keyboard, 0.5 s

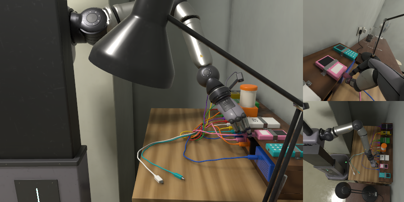R 271 287 664, 51 86 2, 0 2 -100, 1, tips 14 30 104, 13 49 105, 6 38 53, -8 37 47. Base. Camera 392, 0 28 96, 100 1 0

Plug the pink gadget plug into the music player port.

> d1 r2 w1 k5 j1 x1
